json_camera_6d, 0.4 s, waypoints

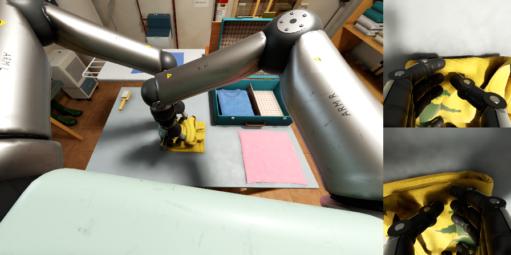R -81 62 597, 4 52 85, -99 -8 9, 8, tips 0 -14 145, 23 12 147, 0 12 147, -23 12 146. L -73 -36 660, 3 53 85, 99 9 -9, 7, tips 0 13 144, 23 -11 146, 0 -12 146, -23 -12 147. Base. Head 8 58. Camera 577, 0 -53 -85
{"right": {"position": [-0.081, 0.062, 0.597], "rotation": [-0.116, 0.848, -0.517, -0.993, -0.081, 0.091], "gripper": 0.008, "thumb": [0.000, -0.014, 0.145], "index": [0.023, 0.012, 0.147], "middle": [0.000, 0.012, 0.147], "ring": [-0.023, 0.012, 0.146]}, "left": {"position": [-0.073, -0.036, 0.660], "rotation": [0.120, -0.843, 0.524, 0.992, 0.087, -0.088], "gripper": 0.007, "thumb": [0.000, 0.013, 0.144], "index": [0.023, -0.011, 0.146], "middle": [0.000, -0.012, 0.146], "ring": [-0.023, -0.012, 0.147]}, "base": [0.000, 0.000, 0.000], "head": [0.140, 1.013]}

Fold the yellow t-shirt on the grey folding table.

{"right": {"position": [-0.082, 0.064, 0.599], "rotation": [-0.116, 0.848, -0.517, -0.993, -0.081, 0.091], "gripper": 0.008, "thumb": [0.000, -0.014, 0.145], "index": [0.023, 0.012, 0.147], "middle": [0.000, 0.012, 0.147], "ring": [-0.023, 0.012, 0.146]}, "left": {"position": [-0.072, -0.035, 0.663], "rotation": [0.120, -0.844, 0.523, 0.992, 0.086, -0.088], "gripper": 0.007, "thumb": [0.000, 0.013, 0.145], "index": [0.023, -0.011, 0.147], "middle": [0.000, -0.012, 0.146], "ring": [-0.023, -0.012, 0.146]}, "base": [0.000, 0.000, 0.000], "head": [0.139, 1.013]}
